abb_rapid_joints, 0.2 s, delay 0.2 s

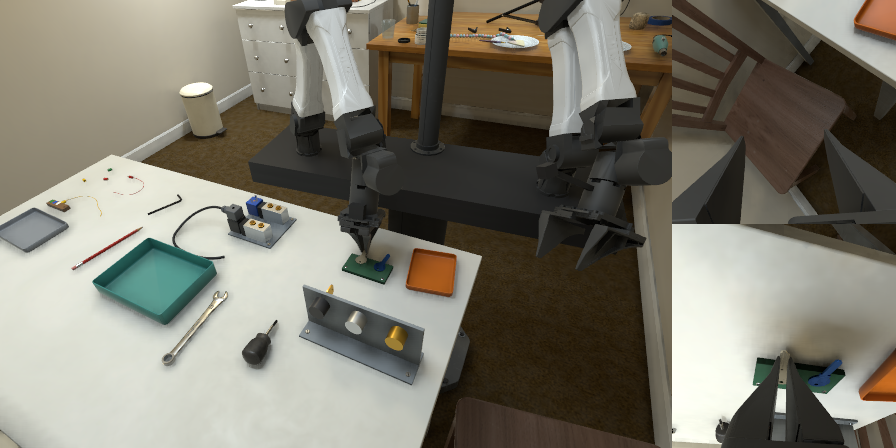R joints 48 22 122 17 106 42, 315 -45 19, 42 4 -91, -6 100 2, 7. L joints -26 -33 168 10 67 111, 310 307 102, 64 -11 -76, -61 -67 -42, 75. Camera 876 172 587, -69 -35 -64, -40 92 -7
T_ROB_R: MoveAbsJ [48.1,21.9,121.9,17.3,106.3,42.2], vmax, fine, tool0;
T_ROB_R: g_MoveTo 7.3;
T_ROB_L: MoveAbsJ [-26.1,-33.1,168.1,10.2,67.5,110.8], vmax, fine, tool0;
T_ROB_L: g_MoveTo 75.0;

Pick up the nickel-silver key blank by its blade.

T_ROB_R: MoveAbsJ [45.6,13.1,130.5,6.5,98.7,32.4], vmax, fine, tool0;
T_ROB_R: g_MoveTo 0.0;
T_ROB_L: MoveAbsJ [-21.3,-32.7,164.4,6.8,63.5,79.4], vmax, fine, tool0;
